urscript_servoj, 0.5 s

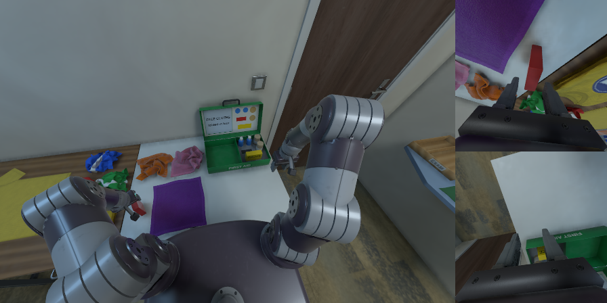R joints 23 7 29 112 4 27 -27, 366 -311 219, 8 0 -100, 0 100 0, 45. L joints 40 -13 90 78 55 5 -64, 347 404 113, 34 19 -92, -49 87 0, 50. Torso joints 728. Base. Head -9 52. Camera 16 -11 837, 61 -9 -78, -15 -99 0
servoj([0.4040, 0.1270, 0.5093, 1.9632, 0.0729, 0.4664, -0.4685]) # right
rq_move(132) # right
servoj([0.6909, -0.2340, 1.5682, 1.3644, 0.9531, 0.0897, -1.1197]) # left
rq_move(120) # left
set_torso([0.728])
set_base([0.000, 0.000, 0.0000])
set_head([-0.1515, 0.8996])

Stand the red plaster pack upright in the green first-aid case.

servoj([0.4044, 0.1350, 0.4940, 1.9733, 0.0736, 0.4633, -0.4697]) # right
servoj([0.6943, -0.1740, 1.6766, 1.2314, 1.3511, 0.0772, -1.5254]) # left
